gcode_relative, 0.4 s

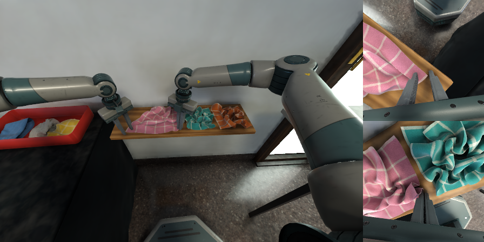R 586 -44 15, -8 9 -99, -59 -81 -3, 2. L 593 226 13, 3 -2 -100, -68 73 -3, 31. Base. Head -6 46. Camera 135 -7 525, 69 -7 -72, -10 -100 0

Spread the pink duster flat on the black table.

T1 G91 G1 X0.0 Y0.0 Z0.0 A0.0 B0.0 C0.0 S0.0
T2 G91 G1 X0.8 Y-1.0 Z-0.5 A-0.2 B-0.2 C-0.1 S26.2
